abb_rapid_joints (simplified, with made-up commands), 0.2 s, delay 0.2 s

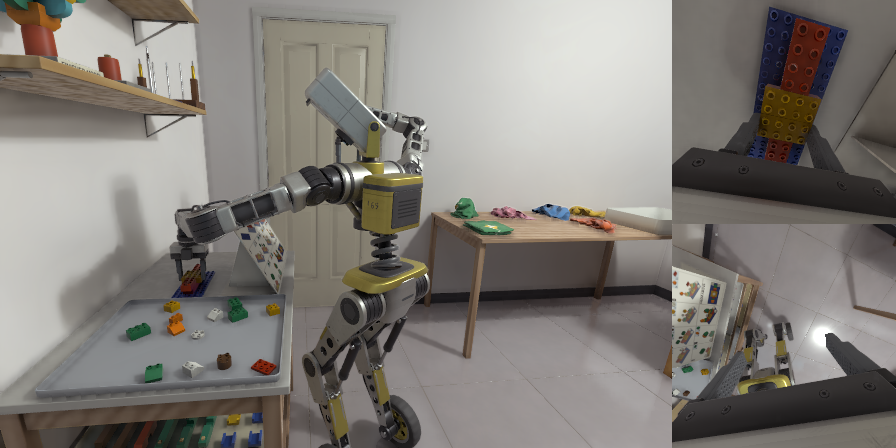R joints 148 46 -112 104 -47 103 -125, 342 -207 428, 0 0 -100, 0 -100 0, 110. L joints 35 69 -43 87 -106 82 -22, 413 460 43, 1 0 -100, -54 -84 -1, 62. Torso joints 384. Base. Camera -688 777 503, 72 -64 -25, -66 -75 1
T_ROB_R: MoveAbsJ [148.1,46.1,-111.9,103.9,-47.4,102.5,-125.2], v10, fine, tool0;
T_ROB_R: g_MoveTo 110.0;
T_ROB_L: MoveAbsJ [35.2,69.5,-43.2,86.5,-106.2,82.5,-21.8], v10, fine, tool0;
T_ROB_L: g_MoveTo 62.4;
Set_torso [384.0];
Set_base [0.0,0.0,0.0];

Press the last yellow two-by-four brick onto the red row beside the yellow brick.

T_ROB_R: MoveAbsJ [148.2,45.9,-111.8,103.6,-47.3,102.8,-125.3], v10, fine, tool0;
T_ROB_L: MoveAbsJ [35.5,69.7,-43.3,87.2,-106.1,83.2,-21.4], v20, fine, tool0;
T_ROB_L: g_MoveTo 76.4;
Set_torso [383.0];
